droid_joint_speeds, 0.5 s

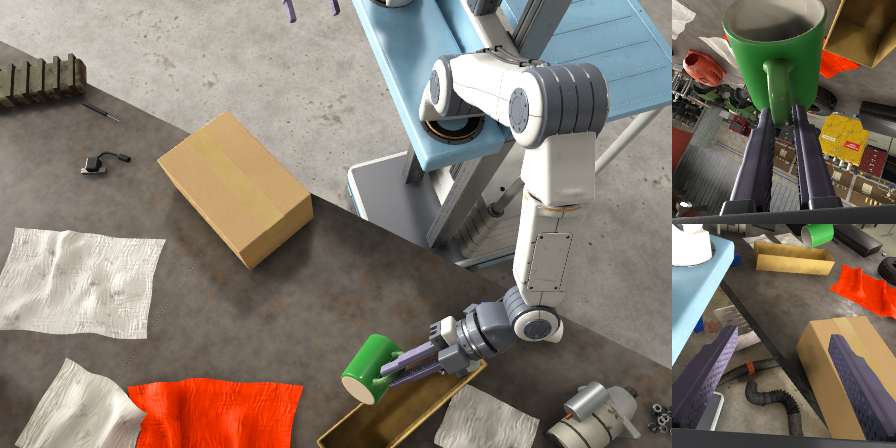R joints 23 0 144 56 81 22, 496 -60 362, 0 89 -45, 98 8 16, 80. L joints 80 36 108 81 55 -104, 559 622 253, 83 8 -55, -38 81 -45, 14. Torso joints 909. Camera 661 649 1066, -10 -35 -93, -96 29 0

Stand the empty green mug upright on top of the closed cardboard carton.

[0.00, 0.00, 0.00, 0.00, 0.00, 0.00, 0.00, -0.25, -0.28, 0.31, -0.13, -0.20, 0.80, 1.00, 0.000]
